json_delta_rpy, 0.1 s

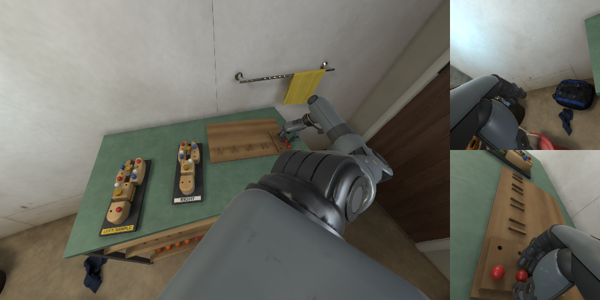R 180 -714 38, 0 0 -100, 92 39 0, 22, tips 16 27 123, 25 66 124, 6 66 124, -13 40 67. L 414 444 356, 0 0 -100, -100 0 0, 96, tips 17 13 122, 29 -106 123, 6 -107 125, -18 -107 121. Base. Head -52 50. Camera 97 -60 630, 39 -51 -77, -79 -61 0

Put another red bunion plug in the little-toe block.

{"right": {"grip": 0.17, "thumb": {"thumb_x": 0.0, "thumb_y": 2.0, "thumb_z": 0.0}, "index": {"index_x": 0.0, "index_y": -3.0, "index_z": 0.0}, "middle": {"middle_x": 0.0, "middle_y": -2.0, "middle_z": 0.0}}}
